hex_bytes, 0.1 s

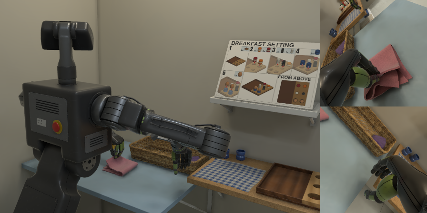R 92 585 1293, 0 100 1, 30 -1 95, 45, tips 15 16 125, 21 77 125, 4 77 125, -12 77 121, -27 79 109. L -223 644 1567, 7 100 -3, -88 8 48, 0, tips 15 -38 125, 22 -49 125, 5 -48 126, -13 -47 122, -28 -49 109. Base. Camera 707, 1 23 97, 100 -2 0

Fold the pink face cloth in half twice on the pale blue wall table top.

80080080080080080086B800800800800800800800800800800800800800800800800800800800800800FFF800800800800800800800800800800800800800800800800800800
